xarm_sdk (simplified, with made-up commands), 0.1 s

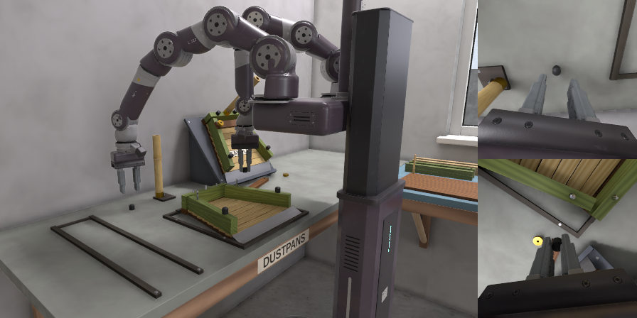R 302 19 112, -1 -1 -100, 71 71 -1, 16. L 505 361 75, 0 0 -100, 25 97 0, 36. Base. Camera -456 922 388, 64 -74 -20, -75 -66 0
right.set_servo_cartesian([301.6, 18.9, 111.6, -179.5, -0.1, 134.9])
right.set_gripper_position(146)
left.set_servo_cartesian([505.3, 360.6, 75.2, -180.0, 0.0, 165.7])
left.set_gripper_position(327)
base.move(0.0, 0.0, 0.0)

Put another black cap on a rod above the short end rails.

right.set_servo_cartesian([321.2, 69.7, 114.8, -179.8, -0.2, 135.0])
right.set_gripper_position(2)
left.set_servo_cartesian([505.3, 360.7, 75.2, -179.9, 0.0, 165.7])
base.move(-0.1, 0.0, 0.0)
